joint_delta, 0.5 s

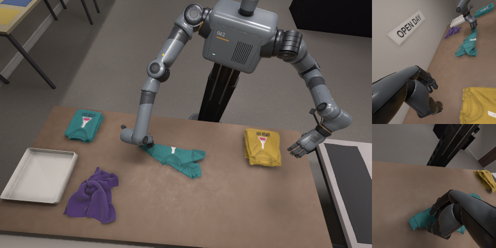R joints 52 26 -69 30 96 -77 -139, 558 -294 60, 18 -13 -98, -79 56 -22, 18, tips 17 30 124, 25 64 124, 6 64 124, -14 64 121. L joints -37 43 35 128 77 -72 -32, 341 467 308, 0 0 -100, -89 45 0, 31, tips 17 -23 124, 26 -70 125, 6 -71 124, -15 -71 121. Torso joints 872. Base. Camera 877 40 1085, -48 -13 -87, -39 92 7

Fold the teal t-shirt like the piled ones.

R491551502588500498549513t500493500i500506500m500507500r500508500 L500500500500500500500499t500500500i500500500m500500500r500500500 B500500500
